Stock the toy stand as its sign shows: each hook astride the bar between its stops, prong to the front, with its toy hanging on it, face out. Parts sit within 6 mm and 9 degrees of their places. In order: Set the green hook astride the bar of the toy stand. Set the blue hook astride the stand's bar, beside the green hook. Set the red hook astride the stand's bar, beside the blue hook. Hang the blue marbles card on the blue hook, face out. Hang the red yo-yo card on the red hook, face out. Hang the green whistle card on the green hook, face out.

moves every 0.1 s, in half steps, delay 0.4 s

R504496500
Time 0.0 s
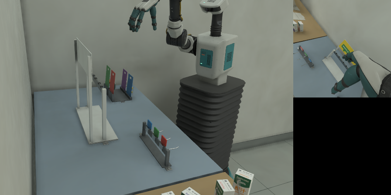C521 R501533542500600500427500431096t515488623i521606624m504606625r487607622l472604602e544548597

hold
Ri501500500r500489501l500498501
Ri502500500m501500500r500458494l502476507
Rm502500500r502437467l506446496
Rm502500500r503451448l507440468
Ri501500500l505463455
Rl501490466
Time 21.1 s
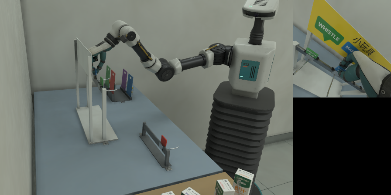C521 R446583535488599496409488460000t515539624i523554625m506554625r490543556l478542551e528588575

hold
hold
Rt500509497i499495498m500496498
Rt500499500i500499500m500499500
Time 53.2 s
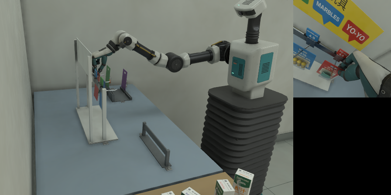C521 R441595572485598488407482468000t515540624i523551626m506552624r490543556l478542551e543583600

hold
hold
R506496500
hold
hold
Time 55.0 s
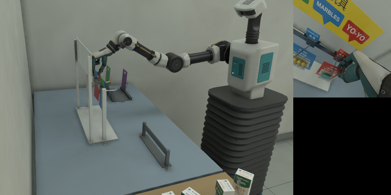C521 R441595571485598488407482468009t514533624i523559626m506556624r490543557l478542551e543583600

Rr500500502l501499503
R500496498m501513504r500500502
R504486500498498502500m501514504l500500501
R508476502498498506500r500499501
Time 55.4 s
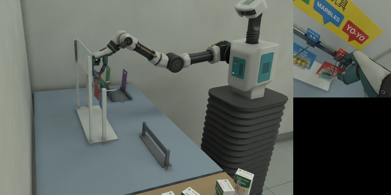C521 R442595572484598488407481468016t515530624i523564625m506559623r490541562l478540555e543584600

R514458506498500506500m500512502
R520444510498500506500
R520446530496498502500m500501500
R517460554496496498500m500492499
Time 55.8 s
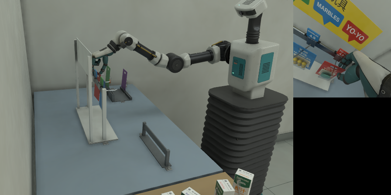C521 R442595572484598488407480468018t515530624i524564625m506563625r490541565l479539559e543585600

R509478582496496496500m500491498
R505492600498496494500m500493499
R503504612498496494500
R503508616498496494500
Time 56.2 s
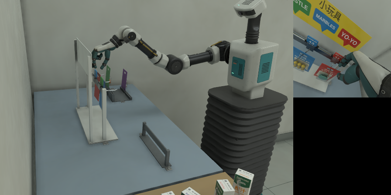C521 R444586574480597486408476468024t515530624i524564625m507574627r490540566l478539559e543586602

R505514616496496496500
R505514616496496496500
R505518616
R505518614498498496500
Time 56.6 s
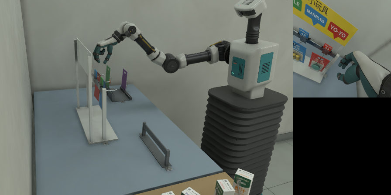C521 R445585593484597483408479466019t515530624i524564625m507564626r490540566l478539559e540588615

R505522612498498496500
R505524612498496496500
R505528600496498498500
R505530584496498498500
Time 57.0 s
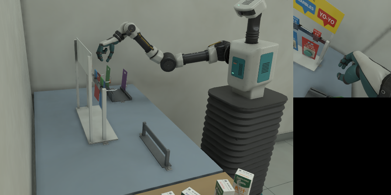C521 R445588616487597481409481464019t515530624i524564625m507564626r490540566l478539559e539591633

R503532556
R500526534498498500500
R502516512
hold
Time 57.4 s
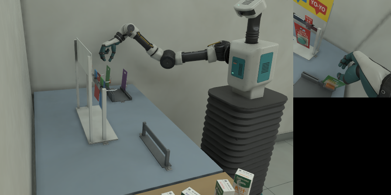C521 R446594638490597479409482463019t515530624i524564625m507564626r490540566l478539559e542590649

hold
hold
R504496500
R502502500t500505500i500495500m500494500
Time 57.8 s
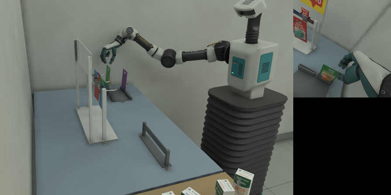C521 R446600646491597477409482462019t515530624i524564625m507564626r490540566l478539559e543590654

R498514498502500498500
R498524496t500505500i500495500m500494500
R500528496t500505500i500495500m500494500
R502526500t500505500i500495500m500494500
R502516500t500505500i500495500m500494500
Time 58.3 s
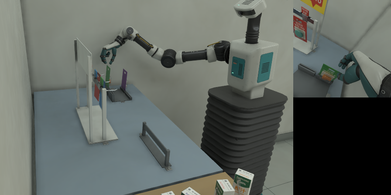C521 R446600646490597477409482462016t515531624i524563625m507562626r490540566l478539559e543591655

R504506500t500505500i500494500
Rt501504498i499498499m499497498
R504500498t501510496i498497498m499494496r500500498l501501498
Rt502516493i498494497m499492495r500500497
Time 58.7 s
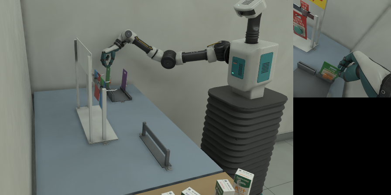C521 R445606646492597478409483462002t515538625i524556626m507554626r490540566l478539559e544592654

R504496498t502516493i498494497r500500497l501500497
R504490500t502516494i499493497m499491495r500500497l500500498
R506480500r500500497l500500498
R506466500r500500497l500500498
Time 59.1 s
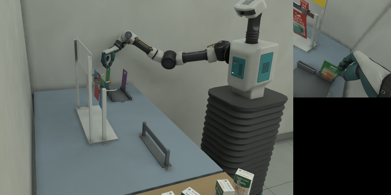C521 R445607646491597478409483462000t515540624i524553625m506552626r490540565l479539559e544593654

R508448500m499491496r500500497l501501498
R510432500
R514430484i498494498r500501497l500501498
R519442456502500498500
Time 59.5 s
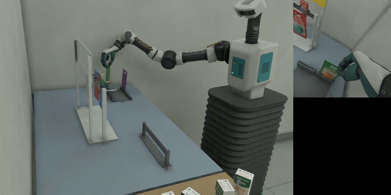C521 R445606646492597478409483462000t515541624i524552625m506552625r490540561l479540556e544592654

R523460422
R527474396t501515494i498493497r499501499l500501499
R529486386
R531492384
